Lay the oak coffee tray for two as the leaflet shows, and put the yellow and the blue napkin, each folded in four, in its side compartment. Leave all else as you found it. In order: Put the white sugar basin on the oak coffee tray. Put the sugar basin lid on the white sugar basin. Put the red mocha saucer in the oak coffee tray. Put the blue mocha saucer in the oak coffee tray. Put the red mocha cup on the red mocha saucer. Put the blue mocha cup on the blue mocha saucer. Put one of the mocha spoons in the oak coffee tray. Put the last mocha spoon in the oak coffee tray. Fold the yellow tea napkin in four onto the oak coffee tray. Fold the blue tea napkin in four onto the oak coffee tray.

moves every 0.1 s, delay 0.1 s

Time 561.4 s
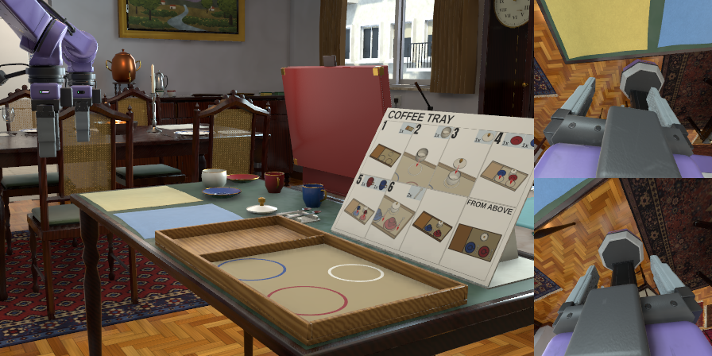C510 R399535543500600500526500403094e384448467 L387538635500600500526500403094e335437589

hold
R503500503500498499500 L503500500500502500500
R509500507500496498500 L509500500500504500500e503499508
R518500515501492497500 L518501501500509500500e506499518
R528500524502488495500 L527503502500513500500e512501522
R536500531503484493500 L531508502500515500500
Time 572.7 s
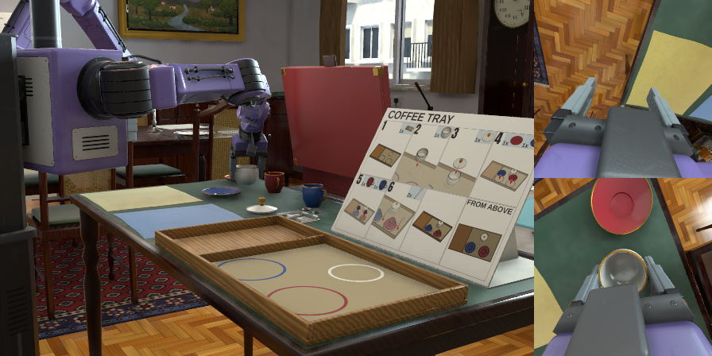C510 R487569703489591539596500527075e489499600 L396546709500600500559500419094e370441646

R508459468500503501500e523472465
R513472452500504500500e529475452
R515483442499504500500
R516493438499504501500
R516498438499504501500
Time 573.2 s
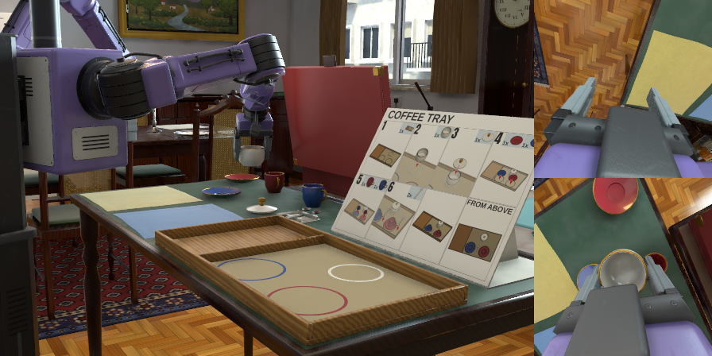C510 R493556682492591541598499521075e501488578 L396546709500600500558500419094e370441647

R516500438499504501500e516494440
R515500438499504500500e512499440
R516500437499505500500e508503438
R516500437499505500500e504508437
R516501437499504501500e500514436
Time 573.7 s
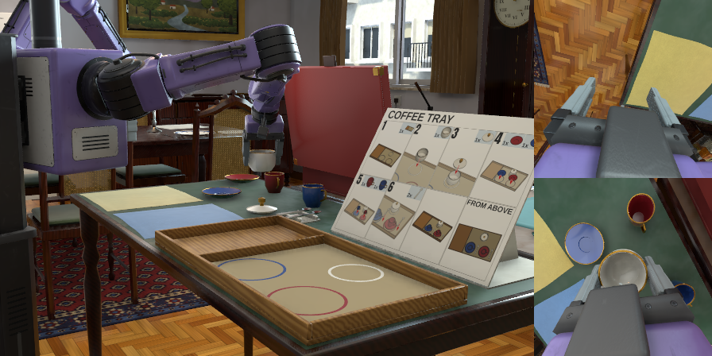C510 R501556653495591541599500514075e506487549 L396546709500600500559500419094e370441647

R516501438499504500500
R516501438499504500500
R516500438499505500500
R515501438499505501500
R515501438499505501500
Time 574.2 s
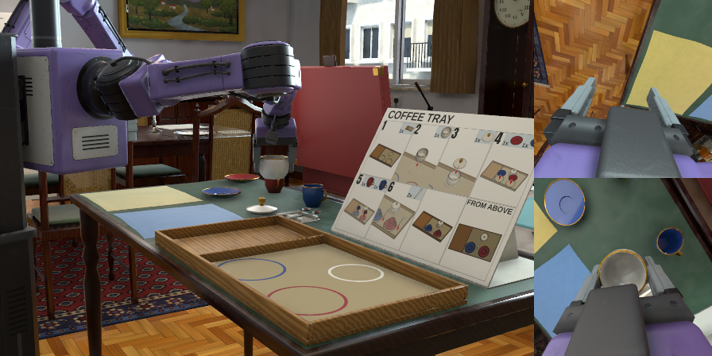C510 R508556624497591541600500507075e501498519 L396546709500600500558500419094e370441647

R516501438499504500500
R516501438499504500500
R516501438499504500500
R516500438499505500500
R516500437499505500500
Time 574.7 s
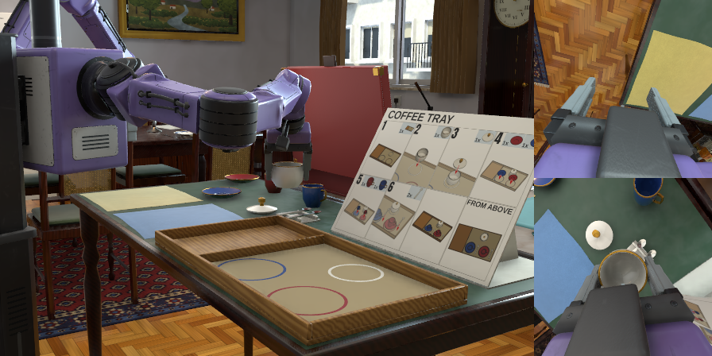C510 R516556596500591542600500500075e483518497 L396546709500600500559500419094e370441647

R516501437499505500500
R516501437499504500500
R516501437499504500500
R517500437499505500500
R517500437499505500500
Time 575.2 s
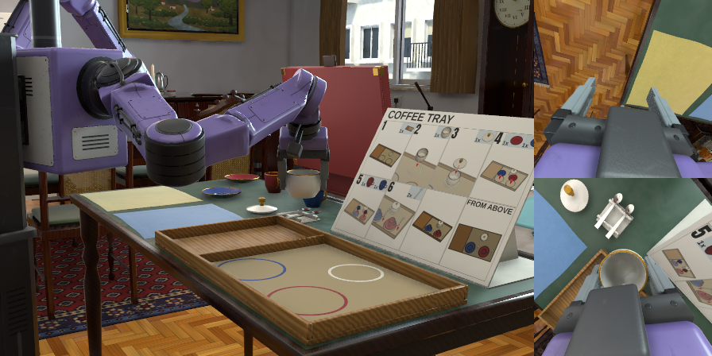C510 R524556567504591541600500492075e464528488 L396546709500600500559500419094e370441647

R516500437499505501500
R516500437499504501500e479505494
R516500437499505500500e482505496
R517500438499505500500e486504497
R516500438499505500500
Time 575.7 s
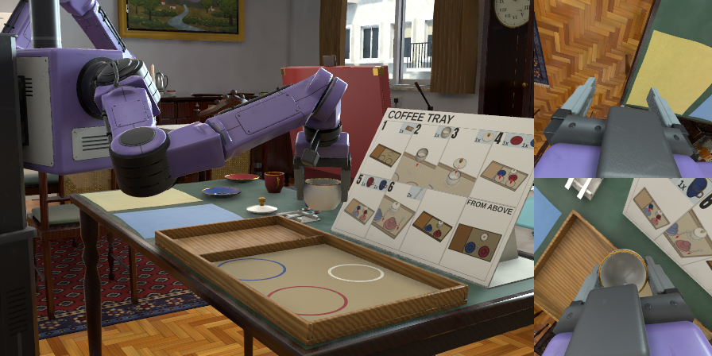C510 R532556538506591541599500485075e454531485 L396546709500600500559500419094e370441646

R516500437499505500500
R516502437500505500500
R516505438500505500500e501501501
R514512445499504500500
R511519456499503499500
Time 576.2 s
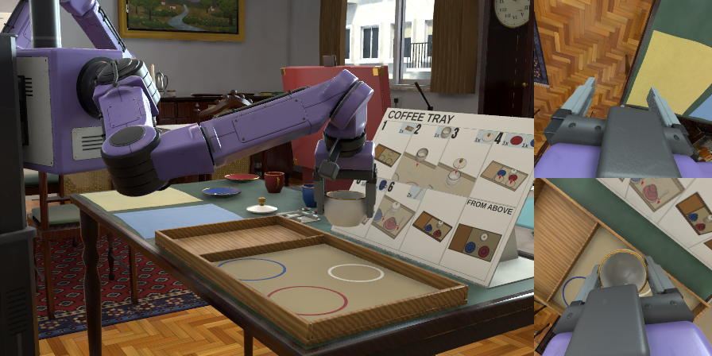C510 R539558510509591541597501478075e454531485 L396546709500600500558500419094e370441647

R508522469499502499500
R505520481
R502514490499501500500
R501507496
R500502499
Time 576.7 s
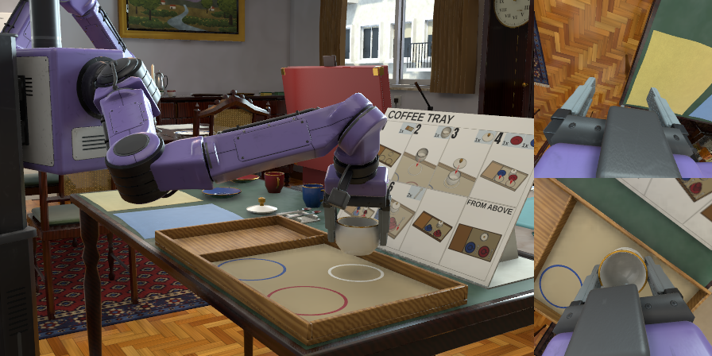C510 R541566501510591540597500476075e454533486 L396546709500600500558500419094e370441647

hold
hold
R499506499
R498513499
R498517498e498511504
R499517499e498512505
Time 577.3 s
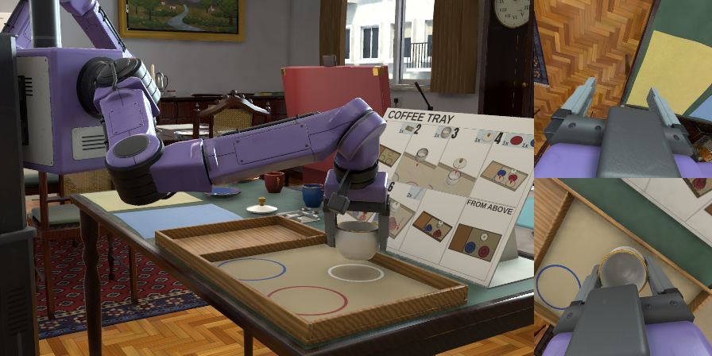C510 R541570501510591540597500476075e454535487 L396546709500600500559500419094e370441647

R499514499
R500511500
hold
R500502500
R499500500
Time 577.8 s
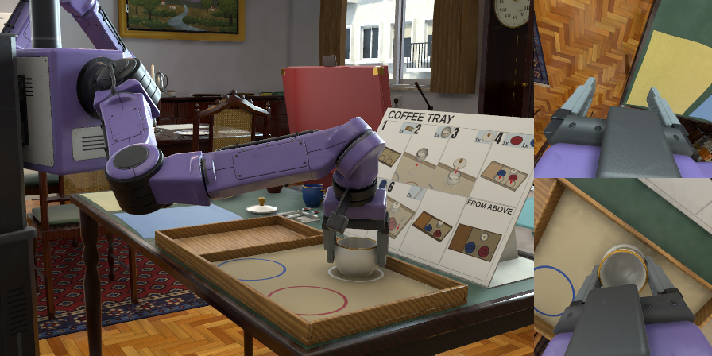C510 R541575501510591540597500476075e453538488 L396546709500600500559500419094e370441646

hold
hold
R500500500500500500519
hold
hold
hold
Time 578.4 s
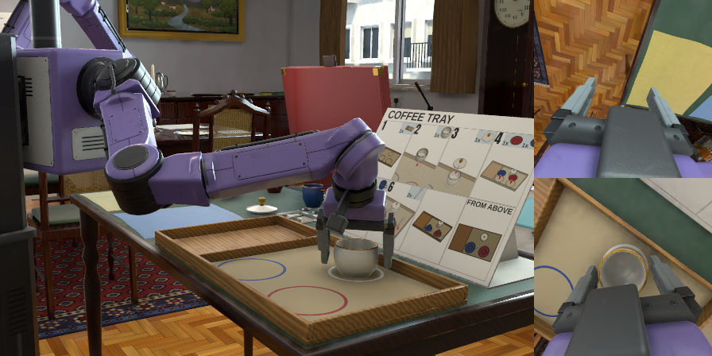C510 R541575501510591540597500476094e453538488 L396546709500600500559500419094e370441646

R500498500
R500491500
R500483500
R499471501
R498463505e502484493
R494464518498501500500e498485493
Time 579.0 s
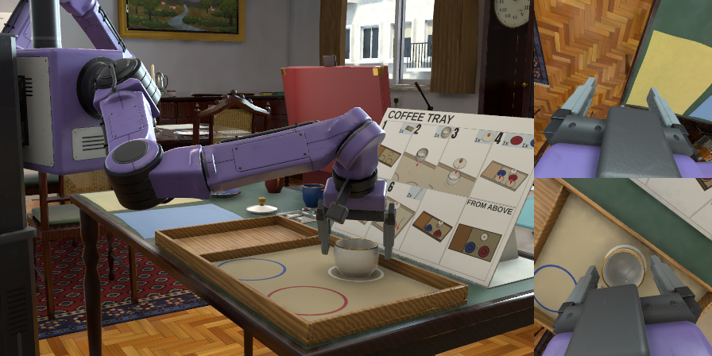C510 R541568501510591539597500476094e454533486 L396546709500600500559500419094e370441646

R489472533497502501500e494489494
R485483547496503502500e492492495
R483492554496503502500e493494496
R481498557495503502500e496495497
R481500558495503502500e502493498
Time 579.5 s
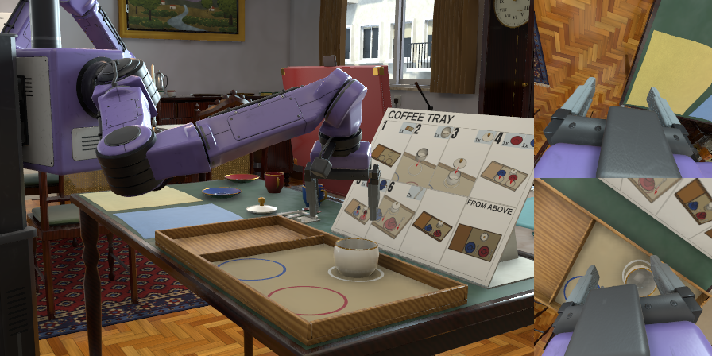C510 R535558519510594533596500472094e451529483 L396546709500600500559500419094e370441646

R480501558495504502500e507491499
R481501558495504502500e513488499
R480501558495503502500e520485501
R481501558496503502500e526483503
R481501558496503503500e532483506
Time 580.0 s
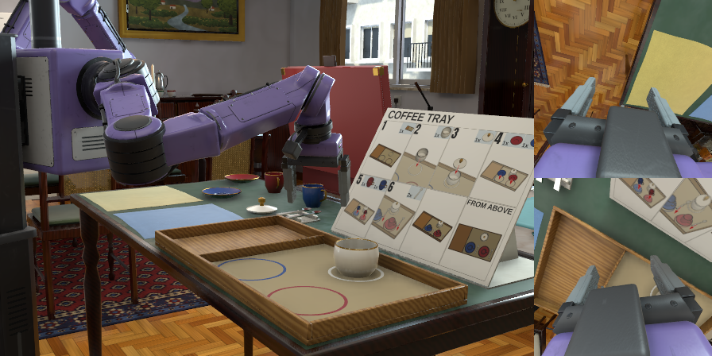C510 R526558546509597524594499466094e458523483 L396546709500600500559500419094e370441646

R481501558496503503500
R480500558495503502500
R480500558495504502500
R480500558495504502500
R481500558495503503500
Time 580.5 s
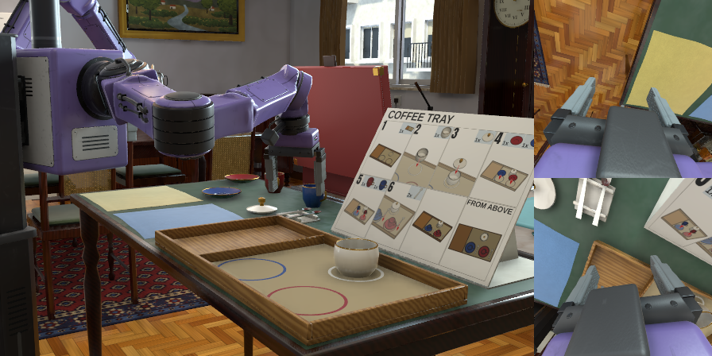C510 R517558573507599515592500460094e478513492 L396546709500600500558500419094e370441646

R481500558496503503500
R481500558496503503500
R481500558496504502500
R481500558495503502500
R481504557496503502500
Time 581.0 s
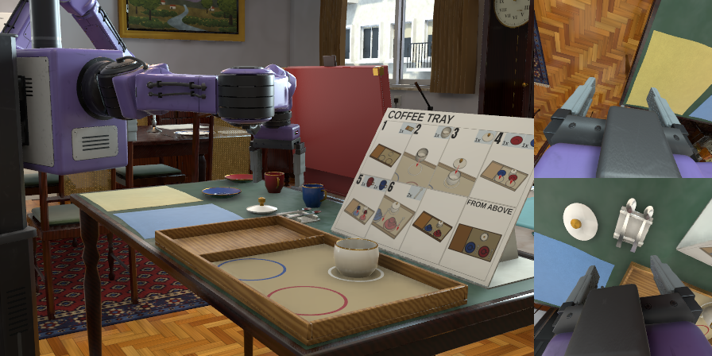C510 R507558600503600506589500455094e500503516 L396546709500600500558500419094e370441646

R482510554496503502500
R486518544497503502500
R490523532498502502500
R494522520
R497518511
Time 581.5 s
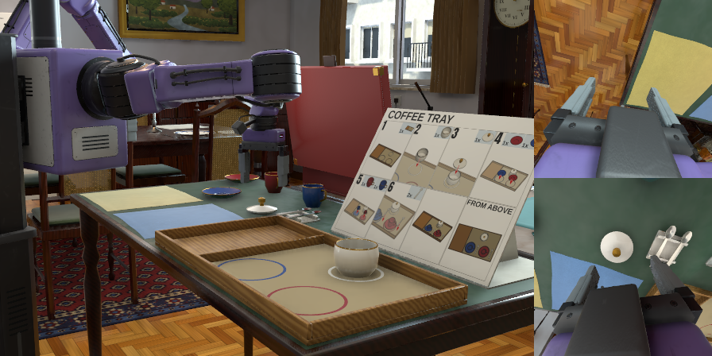C510 R500565620500600499588500452094e507498539 L396546709500600500559500419094e370441646

R500510504
R500505501
hold
hold
hold
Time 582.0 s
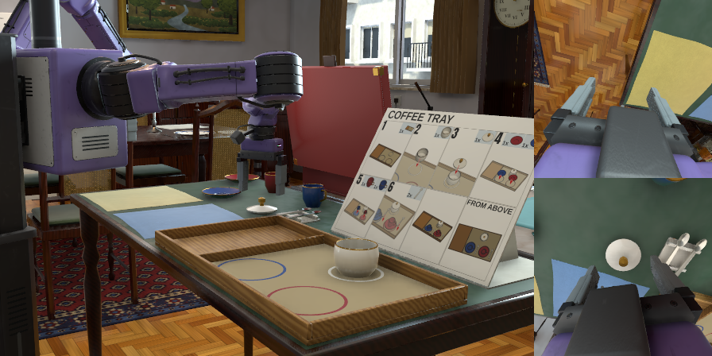C510 R500569622500600500588500452094e508499540 L396546709500600500559500419094e370441646

R501499500500501500460
R501499500500501500460
R500500500500500500460
R500500500500500500482
hold
hold
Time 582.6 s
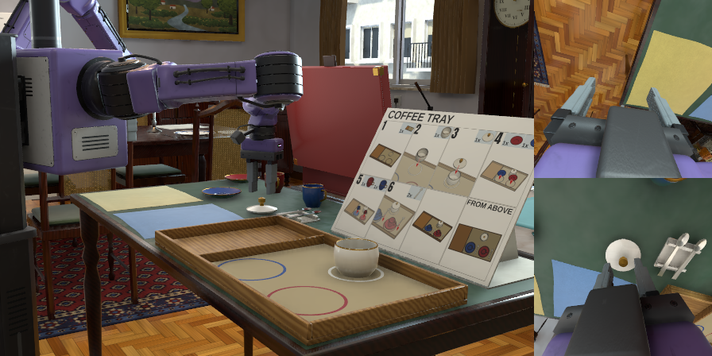C510 R500569622500600500587500451040e508499540 L396546709500600500559500419094e370441646

R500502500
R500506500
R500511500
R500513500
R500513500
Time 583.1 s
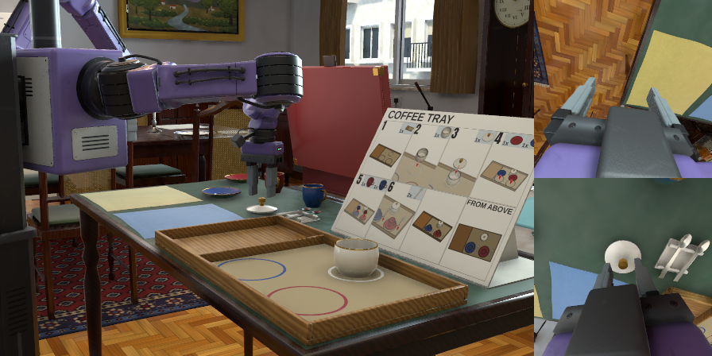C510 R500572622500600500587500451040e508500541 L396546709500600500559500419094e370441646

R500512499
R500509499
hold
hold
hold
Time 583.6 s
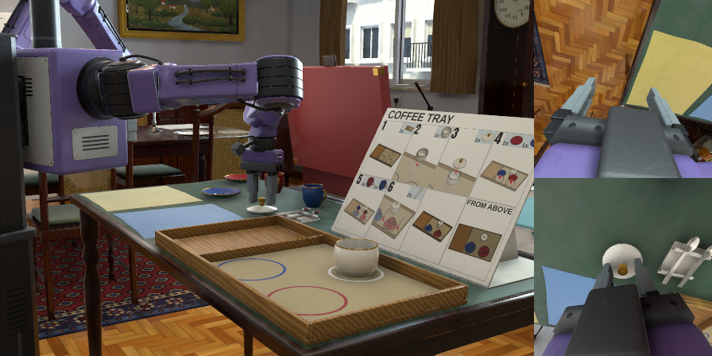C510 R500576622500600500587500451040e508501541 L396546709500600500558500419094e370441646

R500500500500500500460
hold
hold
hold
R500499500
R500492500
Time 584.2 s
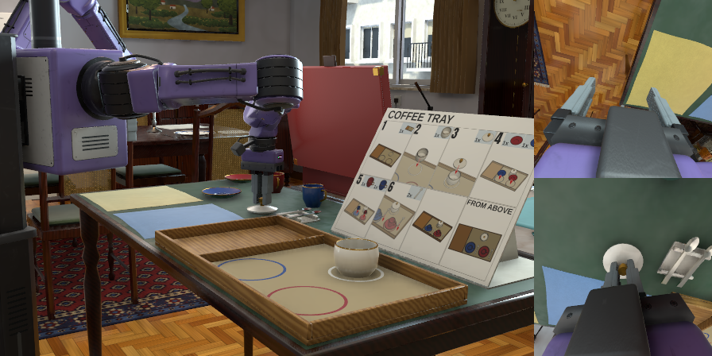C510 R500576622500600500587500451016e508501541 L396546709500600500559500419094e370441646

R500482500e499497498
R500466498e498492494
R502456492e497491487
R507456477
R513466460
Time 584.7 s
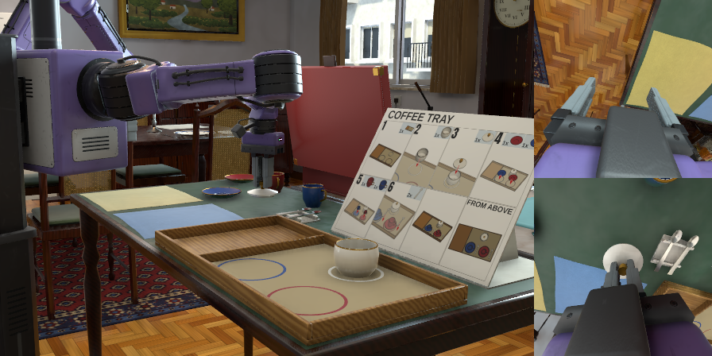C510 R501561619500600501587500451016e507498535 L396546709500600500559500419094e370441646

R517480447499500500500
R519489441
R519496440
R519499440
R519500439
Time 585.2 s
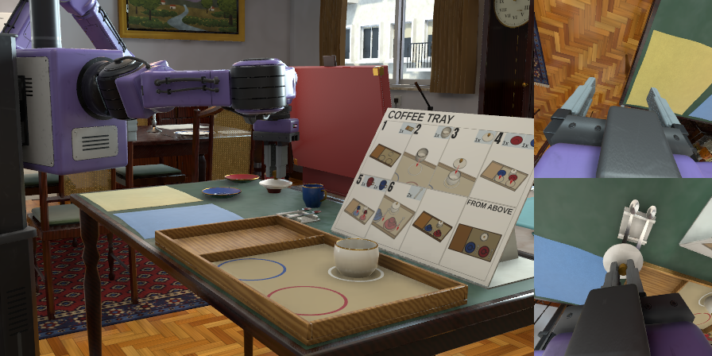C510 R510555593500600501587500451016e496504510 L396546709500600500558500419094e370441647

R519500439
R519500439
R520500439e461517466
R520500439
R520500438
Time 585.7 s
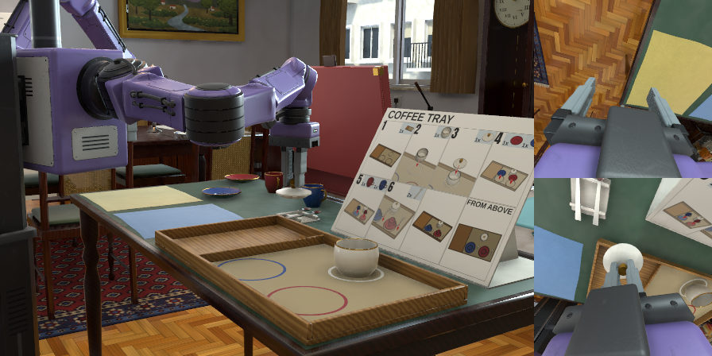C510 R519555565500600501587500451016e479514492 L396546709500600500559500419094e370441647

R520500439
R520500438
R520500438
R520500438
R519500439e481513495
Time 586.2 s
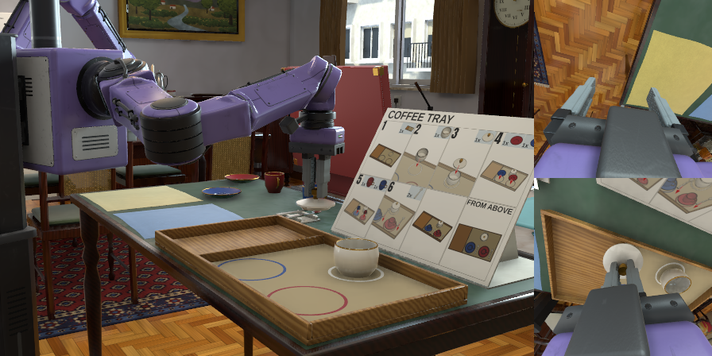C510 R528555536500600501587501451016e465520485 L396546709500600500559500419094e370441647

R519500439e487513498
R519500439
R519500441
R517500447
R514500455
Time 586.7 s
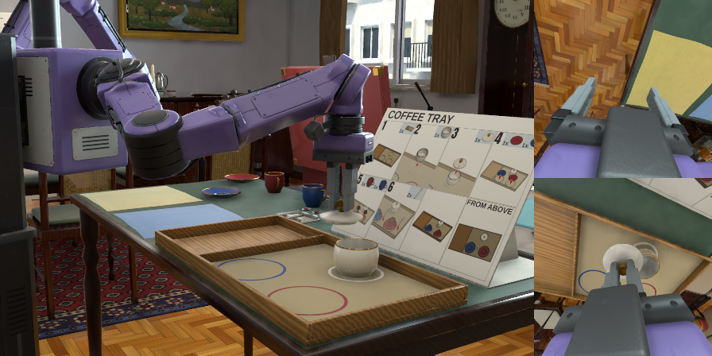C510 R537556509500600501587501451016e461524485 L396546709500600500559500419094e370441646

R511500466
R507499477e503506503
R504499487e502504502
hold
hold
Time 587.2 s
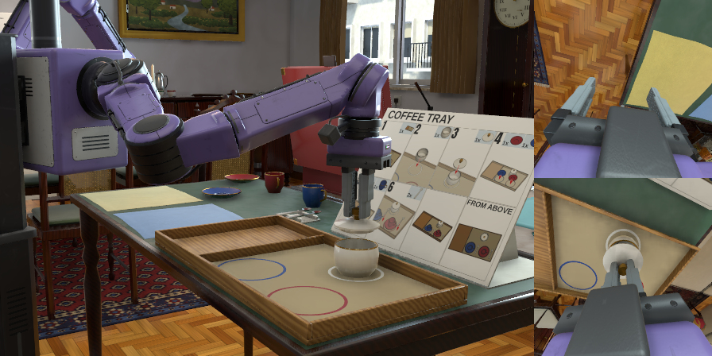C510 R541556499500600500587500451016e462526486 L396546709500600500559500419094e370441646

hold
R500506500
R500512500
R500515500
R500514500
R500511500
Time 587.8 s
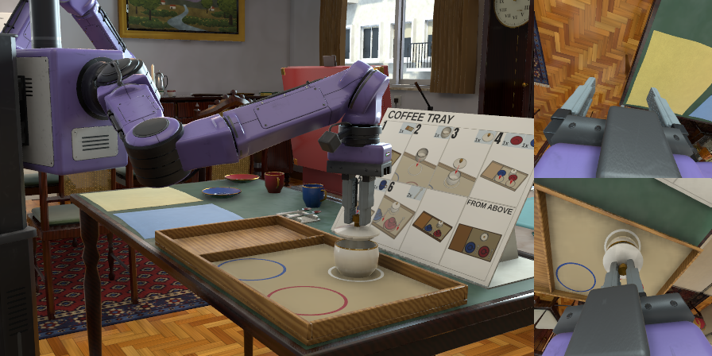C510 R541560499500600500587500451016e461528486 L396546709500600500558500419094e370441646

R499509500
R499505500
hold
R500501500
R500500500
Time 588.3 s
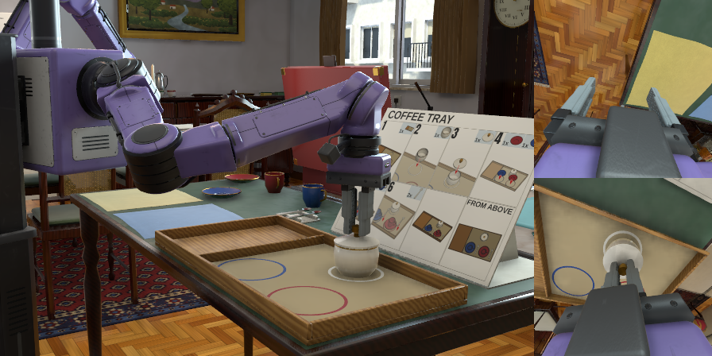C510 R541563499500600500587500451016e461529486 L396546709500600500558500419094e370441646

hold
R500499500500500500518
hold
R500500500
hold
R500499500
R499492500
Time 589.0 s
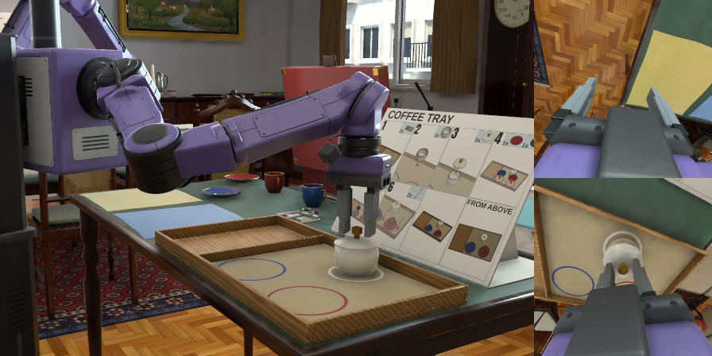C510 R541563499500600500587500451034e461529486 L396546709500600500559500419094e370441646

R499484503e502494499
R495478516501502501500
R491478531502504502500
R487485547503506504500
R484493556504508505500
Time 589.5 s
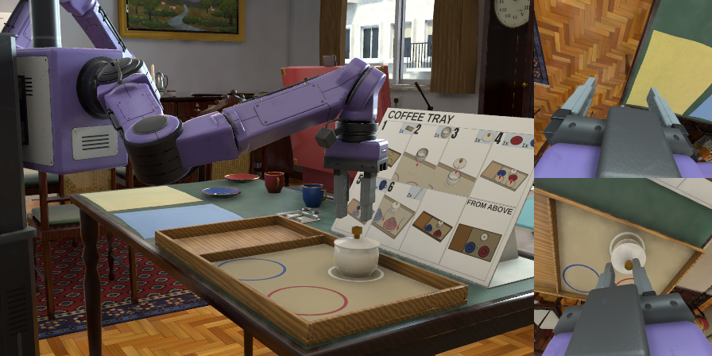C510 R538555506499600501585502448034e462523485 L396546709500600500558500419094e371441647

R483498561504509506500e510485500
R482499562504509506500e514487503
R482500563505508506500e516490505
R482500563505508506500
R482500563505509505500
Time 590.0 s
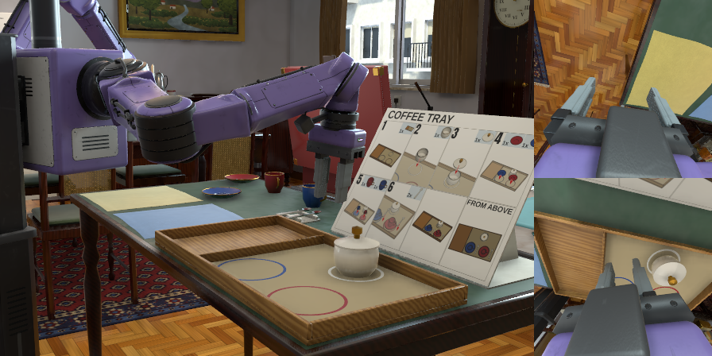C510 R530554534491599508577512437034e468517486 L396546709500600500559500419094e370441646

R482500563505509505500
R482499563506509505500
R483499563506508505500
R483500563506509505500
R483500563506509504500
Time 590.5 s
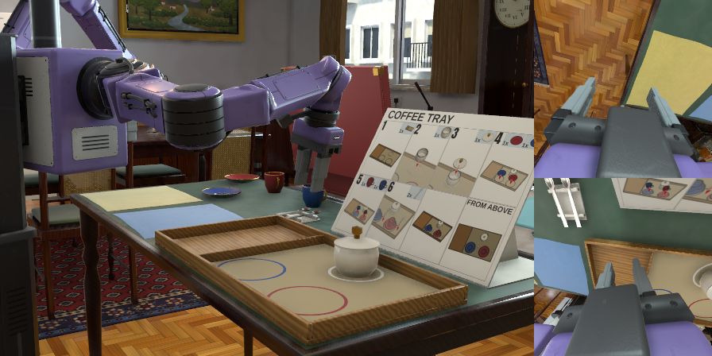C510 R522554563484597516566523429034e479512492 L396546709500600500559500419094e370441646

R483499563506509504500
R483499563506509504500
R483499563506509504500
R483499563506509504500
R484499563507508503500
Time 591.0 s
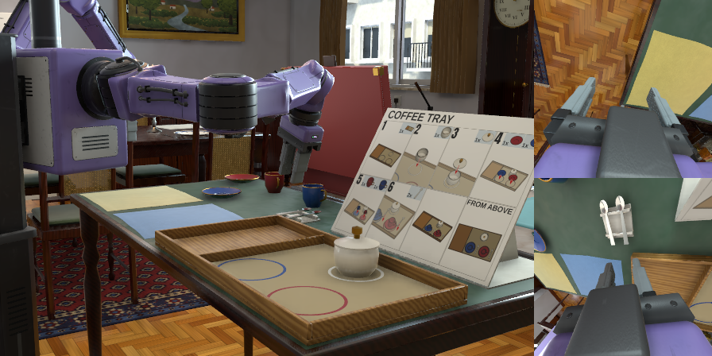C510 R514554592481595527553533422034e491507503 L396546709500600500559500419094e370441646

R484499563507509503500
R484499563507509503500
R484499563507509503500
R484499563507509502500
R484499563507509502500
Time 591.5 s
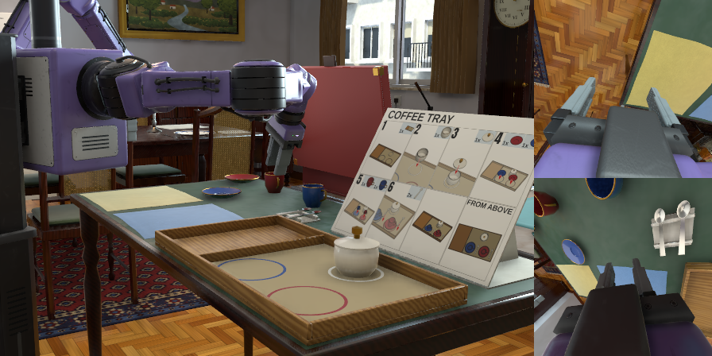C510 R506554621480591538541542419034e502501521 L396546709500600500559500419094e370441646

R484498563507509502500
R485498563508509502500
R485498563508509502500
R484498563508509502500
R484498563507509501500e504495550
